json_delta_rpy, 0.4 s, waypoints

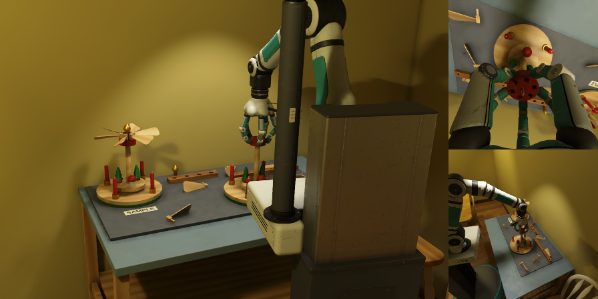R 540 79 222, 0 0 -100, 41 91 0, 52, tips 0 -34 146, 32 -11 146, 20 27 146, -20 28 146, -33 -11 146. Base. Camera -1111 563 772, 92 -20 -33, -21 -98 2

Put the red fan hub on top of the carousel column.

{"arm": {"position": {"x": 0.5, "y": 0.2, "z": 0.7}, "rotation": {"roll": 0.0, "pitch": -0.1, "yaw": 0.0}, "grip": 0.36, "thumb": {"thumb_x": 0.0, "thumb_y": -2.4, "thumb_z": 0.1}, "index": {"index_x": 2.2, "index_y": -0.2, "index_z": 0.2}, "middle": {"middle_x": 1.2, "middle_y": 1.8, "middle_z": 0.2}, "ring": {"ring_x": -1.3, "ring_y": 2.1, "ring_z": 0.3}, "little": {"little_x": -2.1, "little_y": -0.5, "little_z": 0.2}}, "base": {"forward": 0.0, "left": -0.1, "turn_left": 0.0}}
